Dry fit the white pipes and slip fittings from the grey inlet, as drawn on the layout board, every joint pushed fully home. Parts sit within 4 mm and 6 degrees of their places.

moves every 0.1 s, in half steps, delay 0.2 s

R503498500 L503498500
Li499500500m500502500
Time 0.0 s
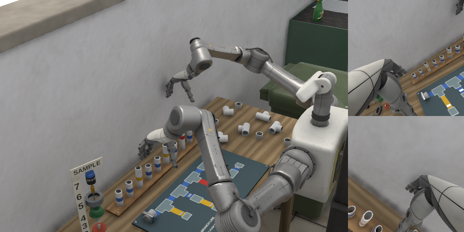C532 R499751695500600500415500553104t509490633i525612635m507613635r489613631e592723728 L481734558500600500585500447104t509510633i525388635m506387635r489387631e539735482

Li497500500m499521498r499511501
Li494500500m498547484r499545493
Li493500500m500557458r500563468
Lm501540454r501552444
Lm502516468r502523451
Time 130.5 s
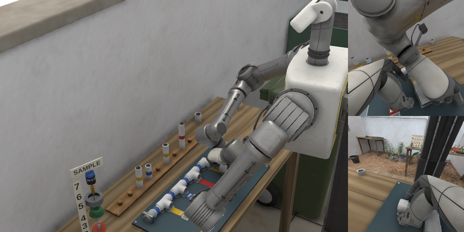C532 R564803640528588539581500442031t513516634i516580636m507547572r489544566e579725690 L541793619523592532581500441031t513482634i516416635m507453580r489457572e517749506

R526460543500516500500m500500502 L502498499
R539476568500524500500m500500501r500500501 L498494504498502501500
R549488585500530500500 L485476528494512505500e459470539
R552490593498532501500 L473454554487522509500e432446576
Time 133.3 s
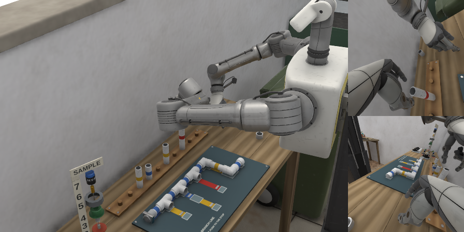C532 R551789697536591479447501415029t513519634i516582636m507547580r489543571e617699717 L500767676479598498509500400031t513482634i516416635m507453580r489457572e493696567

hold
hold
hold
hold
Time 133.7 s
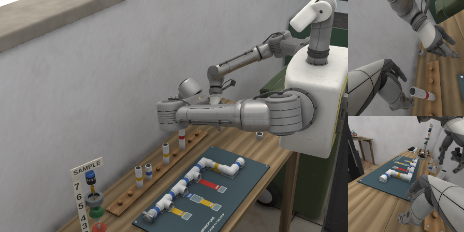C532 R548789693533591477443500418029t513519634i516582636m507547580r489543571e617699716 L500767676479598498509500400031t513482634i516416635m507453580r489457572e493696567

L501498494
hold
hold
hold
Rt501504500i500496500 L500512497t501494500i500503500
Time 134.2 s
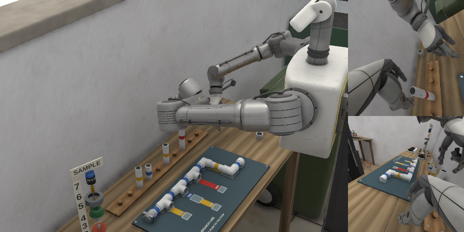C532 R548789693533591476443500418029t513519634i516582636m507547580r489543571e617699716 L500767675479598498509500400031t513482634i516416635m507453580r489457572e493696566

Rt501505500i500495500 L500528497t501493500i500505500
Rt501505500i500494500 L502542496t501493500
Rt501504500i500495500 L501548494t501495500i500504500
Rt500501500i500498500 L502542496t501496500i500504500
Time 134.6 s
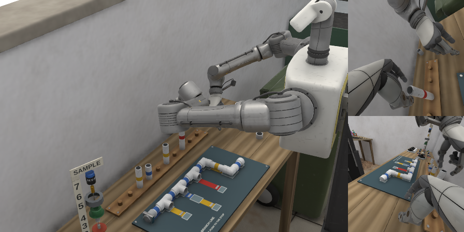C532 R548789693533591476443500418023t514523634i517578636m507547580r489543571e617699716 L500771676479598498509500400024t514476634i516420635m507453580r489457572e494698567

Rt500506499i500493499m500500499r500500499 L500530497t501496500i500504500
Rt500502500i499498500m500500501r500500501 L502516496t501495500i500504500
Rt500504499i500495499m500501500r500501500 Lt501495500i500504500
Rt500499500i500502500m500500501r500500501 Lt500500499i500504500
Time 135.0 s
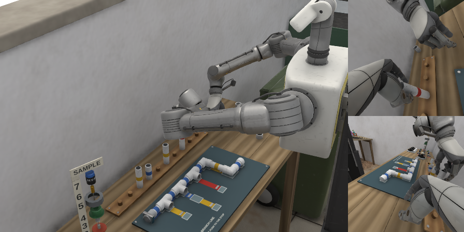C532 R548789693533591476443500418016t515528634i517572635m507547579r489543571e617699716 L500780675479598498509500400017t515471634i517424635m507453580r489457572e497705567

Lt500501500i500505500
Li500505500
Lt500501500i500505500
Lt500497499i500503499
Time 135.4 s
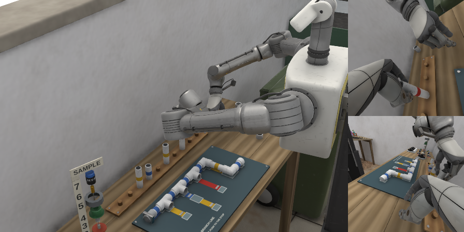C532 R548789693533591476443500418016t515528634i517573635m507547580r489543572e617699716 L500780675479598498509500400014t515470634i517428636m507453579r489457572e497705567

L500496497t501491498i501507498m500500498r500500498
L500480497t501486496i501512496m500500497r500500497
L502460496t501486496i502512496m500500496r500500497e490470503
L508446484499502506500t501489498m500500497r500500497e482460496
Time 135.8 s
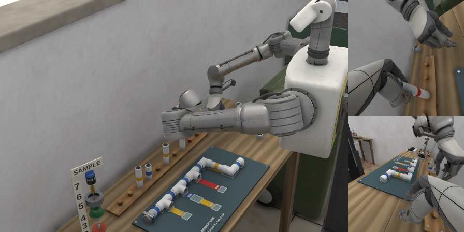C532 R548789693533591476443500418016t515528634i517574635m507547580r489543572e617699716 L500779675480598498509500400011t515469634i517431635m507453578r489456570e497705567

L518440470498506511500t500491498i501510497m500500497r500500497e477462482
L528444453500510517500t500492498i500508498m500500497r500500497e475468476
R499498491 L537454439500514520500t501489498i501509498m500500497r500500497
R486498473 L545468426498518521500t501488497i502510497m500500497r500499497
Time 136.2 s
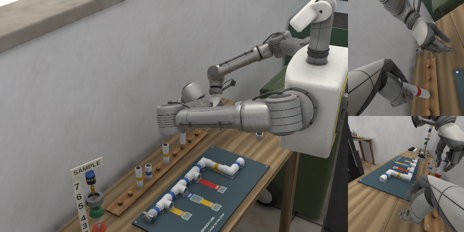C532 R548789693533591476443500418016t515528634i517574635m507547580r489543572e617699716 L502768672474597499506500400011t515469634i517432635m507453574r489456566e493699564

R472500454 L551482417498520518500t501487496i502513496m500500497r500499497
R456502436 L552494411499520508500t501487496m500500497r500499497
R448502424e451516486 L552504408498520497500t501487496m500499498r500499498e479498441
R442504413e443516482 L553512410497520485500t501487496m500499498e479498436
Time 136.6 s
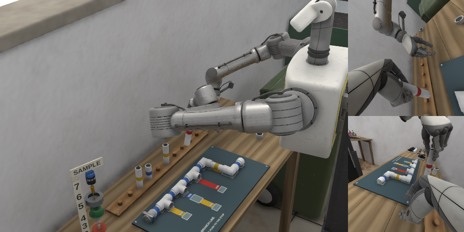C532 R544789686534591476443500418016t515528634i517574635m507547580r489543572e615701716 L512762656461592504493501400010t515468634i517431635m507453570r489455562e487695555

R442504409 L555518409495522479500t500487497m500499499r500498499e481500430
R440504407 L555520409492522476500t500487497m500499499e484500430
R439502408 L555522409491522474500t500487497e488496435
R440504407 L556522410491522474500t500487496e489492437
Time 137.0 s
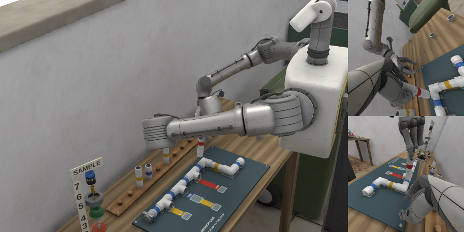C532 R529791666534591477443500418016t515528634i517574635m507547580r489543572e601705711 L525766635473596507475500403011t515469634i517431635m507452568r489453560e482696537

R439504408501500502500 L558522409491522474500t500487496
R439504408 L556522410490522475500t500487496
R439504408 L556522410487522475500t500487496
R440504410e428518448 L556522410487522475500t500487496
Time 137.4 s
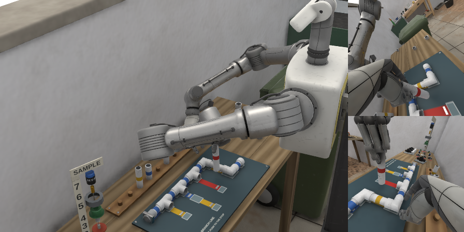C532 R517792649534591477443500418016t515528634i517574635m507547580r489543572e590709705 L536770618490599505462500408011t515468634i517431635m507451568r489453560e481696526

R444506415 L554522414488522477500t500487497
R459518436 L543526430488520479500t500487497
R477532462 L526528451488516484500t500487497
R494542485 L501530484t500487496
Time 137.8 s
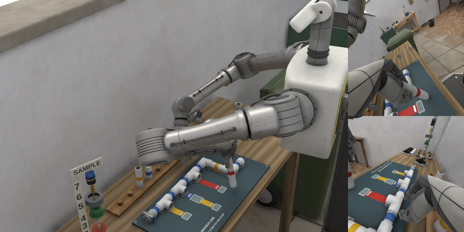C532 R504794630534591477443500418016t515528634i517574635m507547580r489543572e575713695 L547775600506600497448501415011t515469634i517431635m507451568r489453560e480693517

R502542496 L477530512t500487496
R508528497 L464524526499502498500t500489497i502511497
R509514496 L459520529t499493498i501507498
R508504497 L459520529t499494499i501506499m500500501
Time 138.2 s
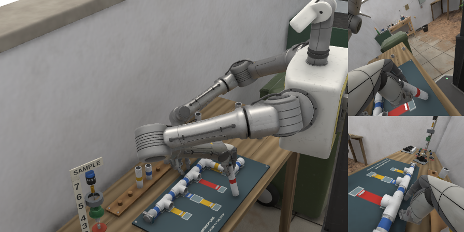C532 R503803626534591477443500418016t515528634i517574635m507547580r489543572e572720687 L545782598512599492443500418011t515468634i517431635m507451568r489453560e479689521

L461522528501500502500t499492498i501508498
L462524525504500505500t499491498i501509498
R502498499 L463530524505500506500t499492498i501508498
L468534523506498508500t499491498i501509497
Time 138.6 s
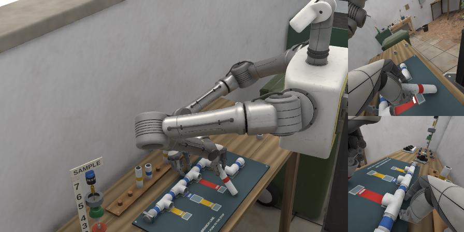C532 R503804626533591477443500418016t515528634i517574635m507547580r489543572e572720687 L536787605511599493443500418012t515469634i517431635m507451568r489453560e479685528

L471538521506498508500t499492498i501508498
L476542518t499491498i501509498m500500499
L479546515t499492498i501507498
L482544513499500498500t499494498i501506498
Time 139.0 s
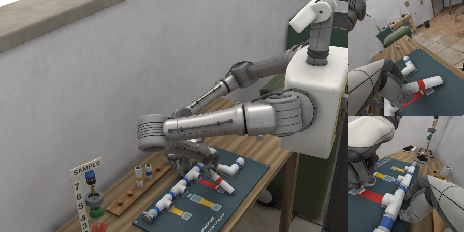C532 R503804626533591477443500418016t515528634i517574635m507547580r489543572e572720687 L529794609507600496443501418012t515469634i517431635m507451568r489453560e480689530

L485538511496500495500t499492498i502508498
L491524509491500487500t499493499i501506499m500500501r500501501
L496508505487500482500t498494499m500500502
L495498504490500490500t498493498i500507498
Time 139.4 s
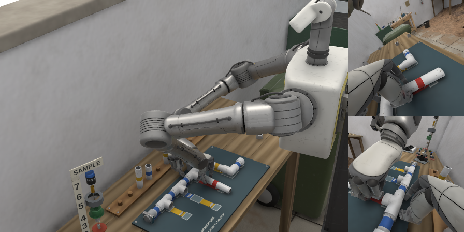C532 R503804626533591477443500418016t515528634i517574635m507547580r489543572e572720687 L525804612512599492443501418012t515469634i517431635m507451568r489453560e482688544

L497496500t498494498i500506498
Lt499494499r500500501
Lt498494499m500501501
Lt498494499
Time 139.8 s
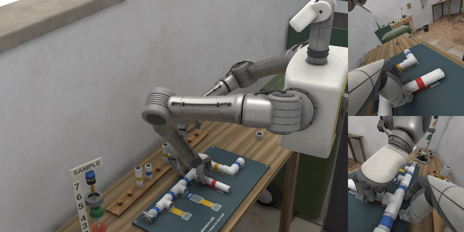C532 R503804626533591477443500418016t515528634i517574635m507547580r489543572e572720688 L524804613517598488443500418012t515469634i516431635m507451569r489454561e485681555

Lt498494499
Lt498494498
Lt498494498
L504498499t498494498
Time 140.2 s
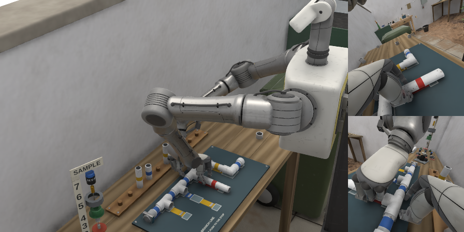C532 R503804626533591477443500418016t515528634i517574635m507547580r489543572e572720687 L524804612517598488443500418012t515470634i516431635m507452570r489454562e484681555

R504498499 L506498501t498494499
Lt498494499
Lt498494499i501505499
L503500498t498493498
